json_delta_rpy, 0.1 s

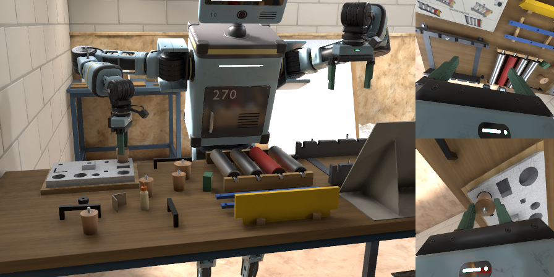R 238 -449 938, 0 -1 -100, 97 -25 0, 42. L 500 244 1185, 0 1 -100, 0 -100 -1, 110. Base. Camera 1656 -442 1363, -94 20 -27, 20 98 1

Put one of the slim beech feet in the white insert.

{"right": {"position": {"x": 0.4, "y": -0.4, "z": -5.5}, "grip": 0.33}}
